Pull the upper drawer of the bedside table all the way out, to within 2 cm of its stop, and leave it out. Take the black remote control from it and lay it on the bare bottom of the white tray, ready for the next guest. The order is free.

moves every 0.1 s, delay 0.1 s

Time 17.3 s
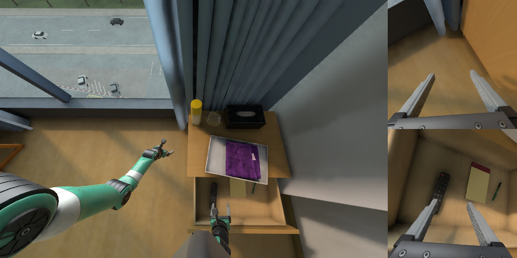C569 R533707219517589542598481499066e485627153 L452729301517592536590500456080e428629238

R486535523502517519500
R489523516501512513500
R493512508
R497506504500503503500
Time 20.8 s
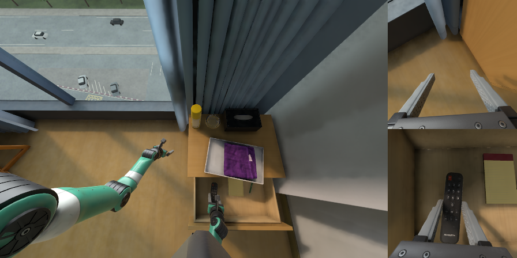C569 R529727226507591541599500484041e497629166 L452727301517592536590500456080e427629236

R500473501e501473501 L500473500e500473500
R500475500e501473502 L500475500e501473502
R500480500e504473505 L500480500e502473506
R500488500e504481505 L500488500e502482506
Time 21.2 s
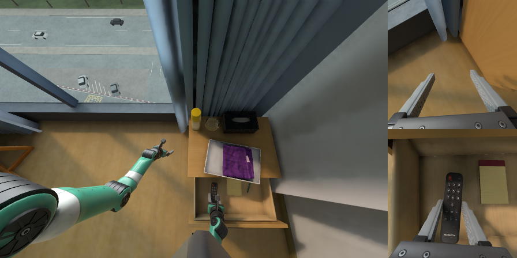C569 R529727226507591542599500484041e497629166 L452728301517592536590500456080e427629237

hold
hold
hold
R499494500501500500500
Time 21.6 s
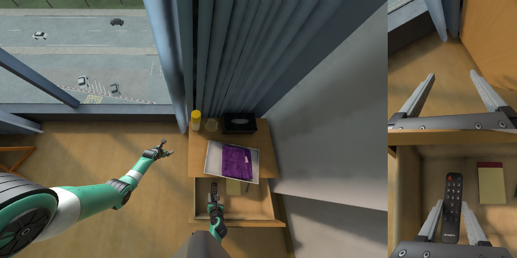C569 R529729226507591541599500484041e498629167 L452729301517592536590500456080e428629238

R499487500502500500500
R498474500503500499500
R496462500505500498500 L500500500
R495450506506500498500
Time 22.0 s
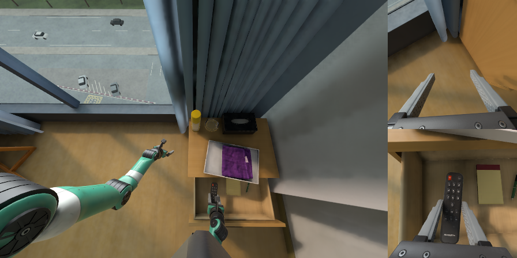C569 R529721226508589544599500484041e493629161 L452729301517592536590500456080e428629238

R495443513507500498500
R498445527507500498500
R501451540507500498500
R503463552506499499500
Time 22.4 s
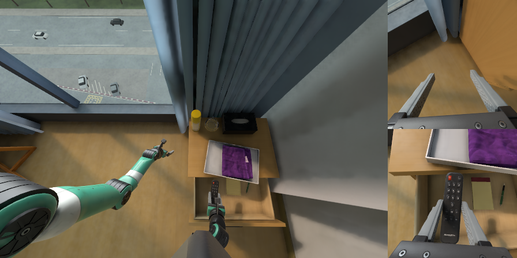C569 R528704233510586550599498483041e489628155 L452729301517592535590500456080e428629238

R504473559505498500500
R505483563503499501500
R505489564501499502500
R505494564498500502500
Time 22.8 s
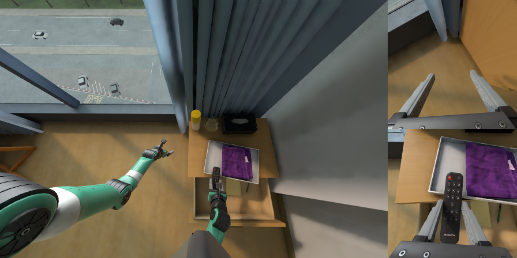C569 R529696253509584554599499484041e497629168 L452729301517592536590500456080e428629238

R504497562496500502500
R503501558494501502500
R502503551493502503500
R501505538494502502500
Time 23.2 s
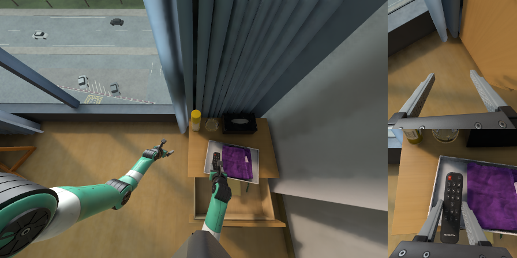C569 R531697273507587549599501484041e506624189 L452729301517592536590501456080e428629238

R499504525495501502500
R499503512
hold
hold
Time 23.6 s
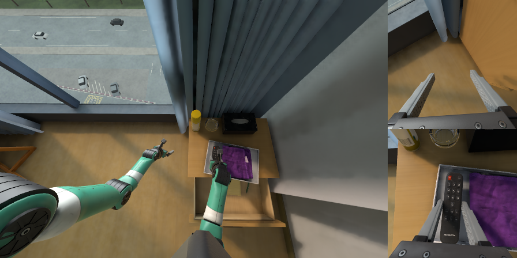C569 R531698280506589545598502483041e508620199 L452729301517592536590500456080e428629238

hold
hold
R500505501499500499500
R500511501497500499500
R500515501497500499500
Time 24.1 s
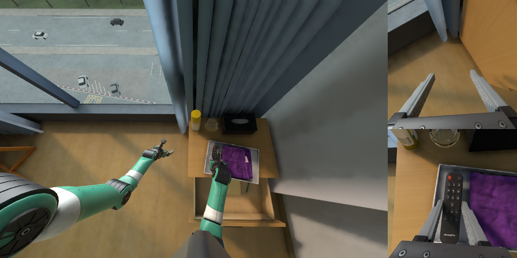C569 R531699280507590544598501483041e508619201 L452729301517592536590500456080e428629238

R500517501497500499500
R500517500
R500515500
R500511500
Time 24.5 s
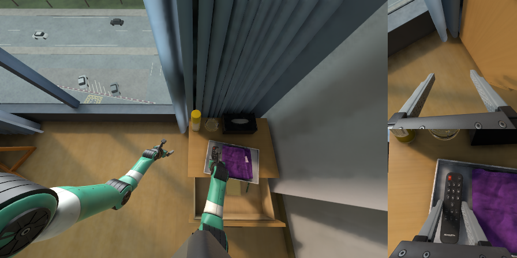C569 R531705280507591542598500483041e510615207 L452729301517592536590500456080e428629238

R500508499
hold
hold
hold
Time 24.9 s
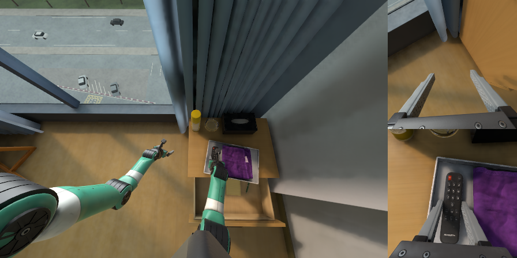C569 R531706281507591542598500483041e511613209 L452729301517592536590500456080e428629238

hold
R499502499500500500511
R500500500
hold
R501498501
R501494500
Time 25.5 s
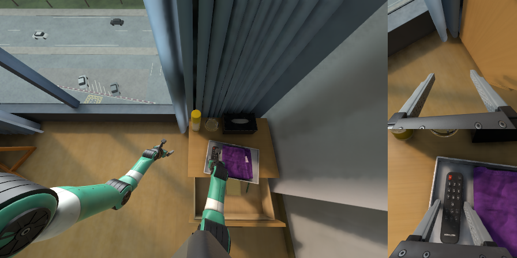C569 R531706281507591542598500483052e511613209 L452729301517592536590500456080e428629238

R500490498
R499481495502500499500
R499475490504500499500
R498471481509500497500
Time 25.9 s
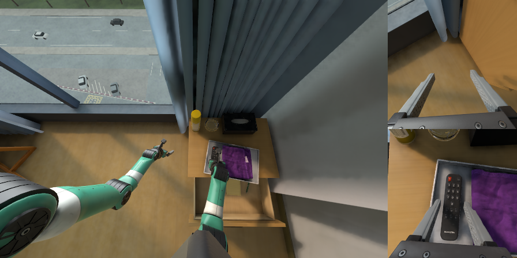C569 R531701279508590543598500483052e508619201 L452729301517592536590500456080e428629238

R496470473513500496528
R494470468515500495500
R494470469514500496500
R495475476511500497500
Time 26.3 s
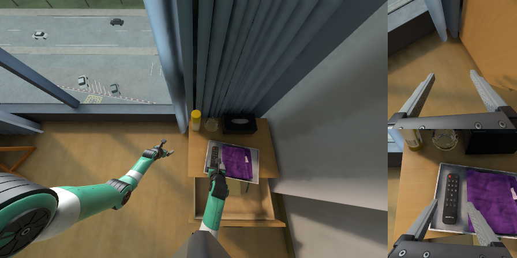C569 R529691270512582556598497482080e501627180 L452729301517592535590500456080e428629238

R497482485507500498500
R498490492
hold
hold
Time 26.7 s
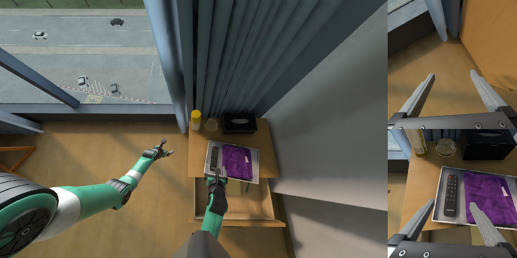C569 R528686266514578561598497482080e499629172 L452729301517592535590500456080e428629238

hold
hold
hold
hold
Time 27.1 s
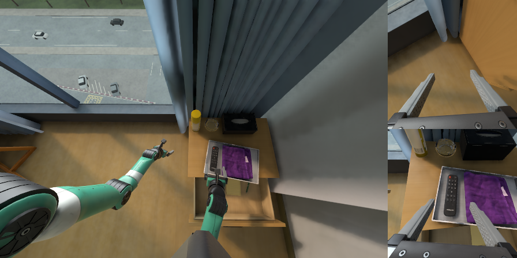C569 R528686266514578561598497482080e499629172 L452729301517592536590500456080e428629238

hold
hold
hold
hold
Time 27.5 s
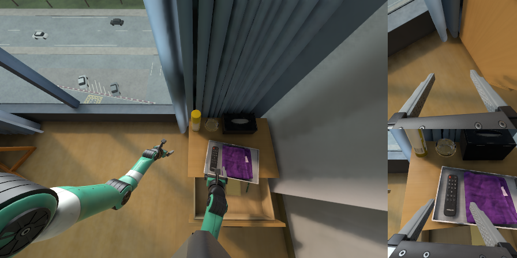C569 R528686266514578561598497482080e499629172 L452729301517592536590500456080e428629238

done
